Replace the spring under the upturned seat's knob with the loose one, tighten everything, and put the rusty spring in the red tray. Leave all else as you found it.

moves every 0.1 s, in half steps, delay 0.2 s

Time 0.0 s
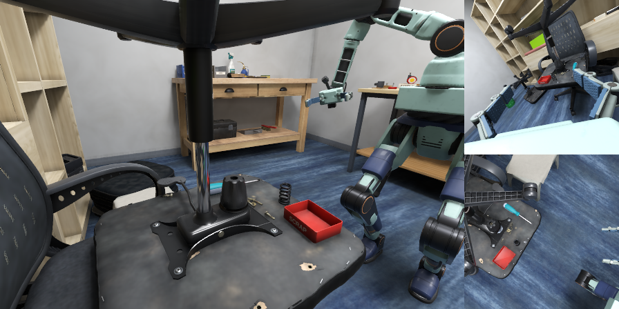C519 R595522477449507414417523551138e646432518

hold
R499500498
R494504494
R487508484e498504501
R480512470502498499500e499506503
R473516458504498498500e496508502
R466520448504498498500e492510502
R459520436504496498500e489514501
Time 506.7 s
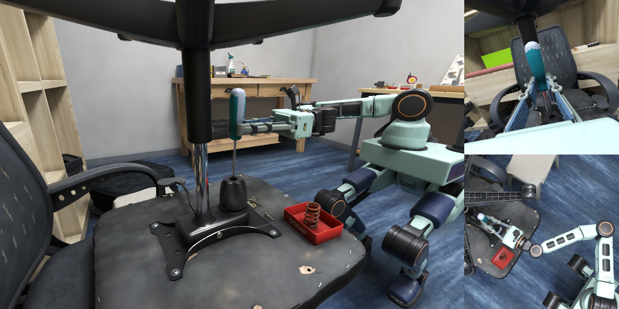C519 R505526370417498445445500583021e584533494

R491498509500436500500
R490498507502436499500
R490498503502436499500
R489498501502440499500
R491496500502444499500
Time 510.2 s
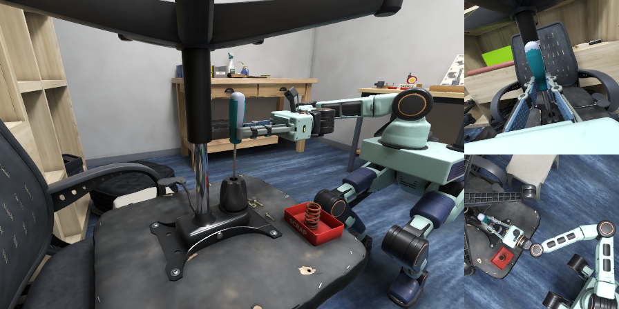C519 R505528369412499452452500588021e581534490

R498502492500550500500
R501500493497542499500
R501500493498532501500
R502494495499518498500
R501488497499504498500
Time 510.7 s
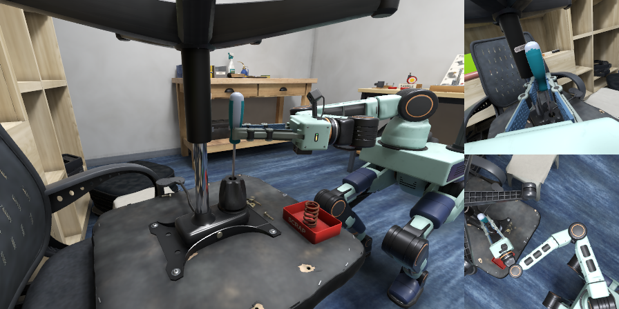C519 R506528368400499496496499600021e568536458

R503488501498482501500
R503492505499464503500
R503496510500450504500
R503498510500442504500
R501498511500436504500e568480659
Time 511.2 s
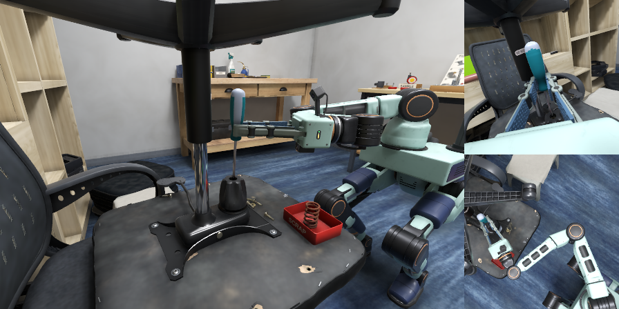C519 R506526368400499492492500600021e569535461

R499500512499434503500e576472639
R498502510500436500500
R496502509502438499500
R491500509502436499500
R490498507501436497500
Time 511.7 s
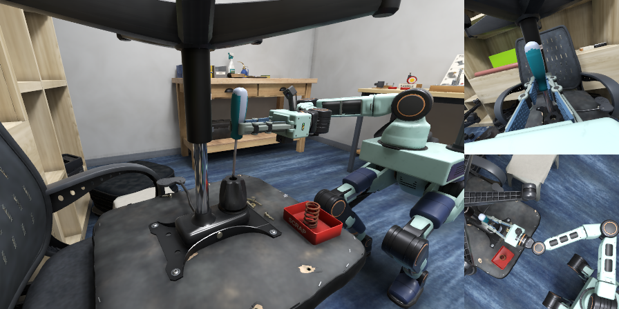C519 R506525370421495439439500580021e586531497

R488498507504436498500
R488498504504438498500
R489498501504442498500
R492498497504450498500
R495498496504462500500
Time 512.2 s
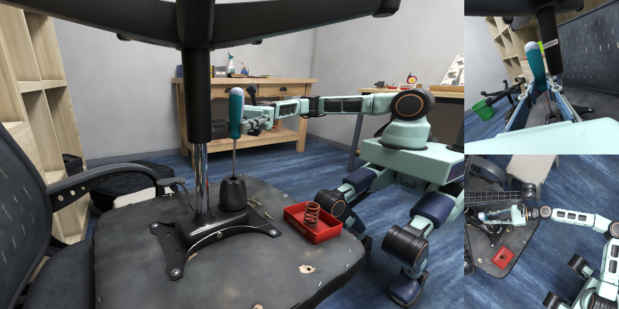C519 R503525372469498405405500531021e588528500

R499498498503480501500
R500498500500494500500
hold
hold
R499510503e499516498
